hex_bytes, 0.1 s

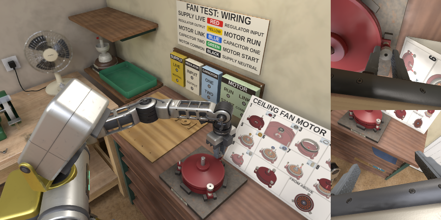R -60 569 248, 53 59 61, 85 -42 -33, 110. L 167 744 681, 0 100 0, 81 0 58, 23. Base. Camera 831, -4 60 80, 100 7 0

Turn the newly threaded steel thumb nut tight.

8008008008008008000008008008007FE801A8BFFF800800800
